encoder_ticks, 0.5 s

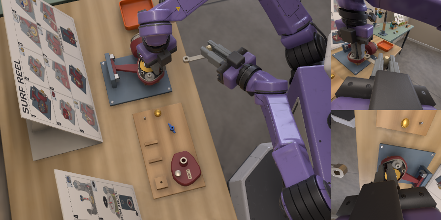R joints 147 42 52 94 91 114 61, 485 -234 72, 0 0 -100, 87 49 0, 10. L joints 151 3 78 118 -124 -50 132, 351 -232 146, 63 -75 -17, -77 -64 0, 16. Torso joints 464. Base. Camera 491 477 1321, -1 -42 -91, -100 8 -3
3719,2529,2635,3115,3083,3350,2745,10,3771,2088,2934,3388,637,1476,3551,16,464,0,0,2048

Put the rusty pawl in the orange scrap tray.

3760,2480,2628,3031,3085,3438,2659,0,3771,2088,2934,3389,637,1475,3551,0,464,0,0,2048
